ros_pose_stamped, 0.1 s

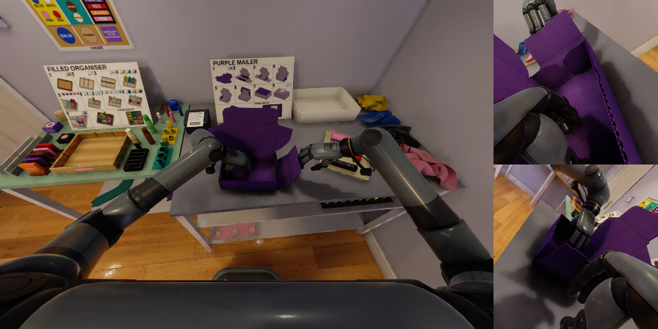R 505 -239 79, 14 18 -97, 21 95 21, 28, tips 17 24 123, 26 69 125, 6 69 124, -15 69 121. L 513 35 19, 0 1 -100, -25 97 0, 47, tips 17 -15 124, 26 -79 125, 6 -78 124, -15 -79 121. Base. Head 0 53. Camera 121 -1 591, 61 0 -79, 0 -100 0
right_pose: {position: {x: 0.5048, y: -0.2392, z: 0.0794}, orientation: {x: 0.114, y: 0.987, z: 0.100, w: 0.058}}
right_gripper: {position: 0.0282}
right_thumb: {thumb_x: 0.0171, thumb_y: 0.0244, thumb_z: 0.1232}
right_index: {index_x: 0.0255, index_y: 0.0690, index_z: 0.1249}
right_middle: {middle_x: 0.0056, middle_y: 0.0692, middle_z: 0.1243}
right_ring: {ring_x: -0.0145, ring_y: 0.0686, ring_z: 0.1209}
left_pose: {position: {x: 0.5133, y: 0.0353, z: 0.0191}, orientation: {x: -0.128, y: 0.992, z: 0.003, w: 0.003}}
left_gripper: {position: 0.0467}
left_thumb: {thumb_x: 0.0167, thumb_y: -0.0152, thumb_z: 0.1240}
left_index: {index_x: 0.0265, index_y: -0.0788, index_z: 0.1246}
left_middle: {middle_x: 0.0056, middle_y: -0.0780, middle_z: 0.1244}
left_ring: {ring_x: -0.0154, ring_y: -0.0785, ring_z: 0.1213}
base: {forward: 0.0000, left: 0.0000, turn_left: 0.000}
head: {pan: 0.000, tilt: 0.919}

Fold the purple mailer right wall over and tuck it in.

right_pose: {position: {x: 0.5090, y: -0.2076, z: 0.0804}, orientation: {x: 0.093, y: 0.986, z: 0.124, w: 0.062}}
right_gripper: {position: 0.0185}
right_thumb: {thumb_x: 0.0171, thumb_y: 0.0334, thumb_z: 0.1212}
right_index: {index_x: 0.0245, index_y: 0.0620, index_z: 0.1229}
right_middle: {middle_x: 0.0056, middle_y: 0.0662, middle_z: 0.1233}
right_ring: {ring_x: -0.0149, ring_y: 0.0682, ring_z: 0.1210}
left_pose: {position: {x: 0.5125, y: 0.0378, z: 0.0061}, orientation: {x: -0.126, y: 0.992, z: 0.004, w: 0.000}}
left_gripper: {position: 0.0469}
left_thumb: {thumb_x: 0.0157, thumb_y: -0.0156, thumb_z: 0.1243}
left_index: {index_x: 0.0265, index_y: -0.0788, index_z: 0.1256}
left_middle: {middle_x: 0.0056, middle_y: -0.0786, middle_z: 0.1245}
left_ring: {ring_x: -0.0153, ring_y: -0.0786, ring_z: 0.1212}
